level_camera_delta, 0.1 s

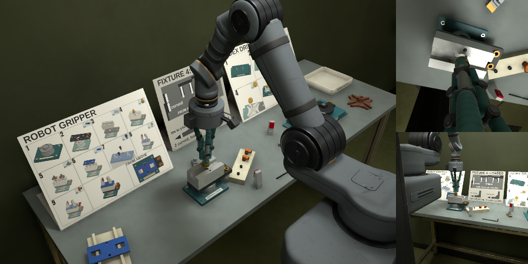R 18 740 873, 0 100 0, -18 0 98, 11. Base. Camera 884, -1 59 80, 100 1 0

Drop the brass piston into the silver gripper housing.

R500501500500500500490
